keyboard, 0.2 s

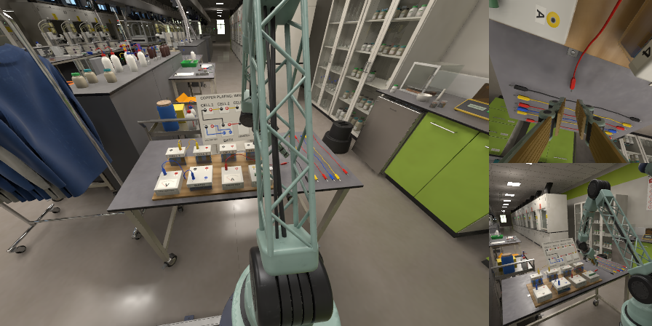R 230 551 777, 61 76 21, -32 0 95, 26. Base. Camera 645, 0 63 78, 100 0 0

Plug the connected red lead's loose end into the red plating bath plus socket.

> d1 f15 w1
